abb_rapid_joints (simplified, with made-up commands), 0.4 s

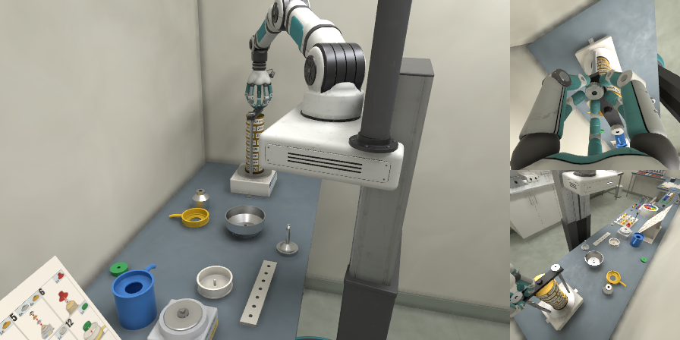R joints 54 64 49 0 67 -165, 485 -586 372, 0 0 -100, -35 94 0, 35, tips 0 -26 147, 24 -8 147, 14 21 146, -15 21 146, -24 -7 147. Torso joints 918. Base. Camera -96 858 749, 35 -84 -41, -92 -39 1
MoveAbsJ [54.0,64.0,48.7,-0.1,67.5,-164.6], v10, fine, tool0;
g_MoveTo 34.7;
Set_thumb [0.0,-25.7,146.6];
Set_index [24.0,-8.0,146.7];
Set_middle [14.3,20.5,146.1];
Set_ring [-14.7,20.7,146.2];
Set_little [-24.3,-7.4,146.6];
Set_torso [918.4];
Set_base [0.0,0.0,0.0];

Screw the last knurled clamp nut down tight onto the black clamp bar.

MoveAbsJ [54.0,63.5,49.6,-0.1,66.8,-160.4], v10, fine, tool0;
g_MoveTo 25.9;
Set_thumb [0.0,-20.7,146.6];
Set_index [19.1,-6.0,146.7];
Set_middle [12.3,16.5,146.2];
Set_ring [-12.7,16.7,147.2];
Set_little [-19.3,-6.4,146.6];
Set_base [-0.1,-0.2,0.0];
